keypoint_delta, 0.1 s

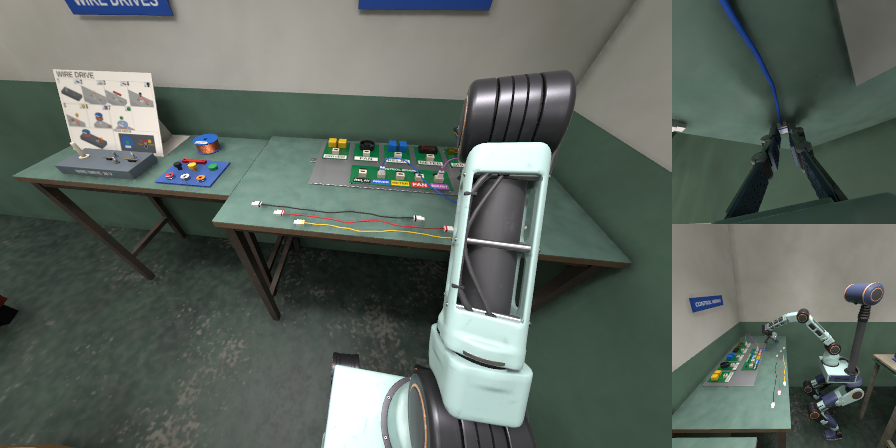R 504 442 438, 59 70 -40, 56 0 83, 15. Base. Camera 1287, 0 73 69, 100 0 0

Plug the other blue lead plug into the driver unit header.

R495484503504501507496501495
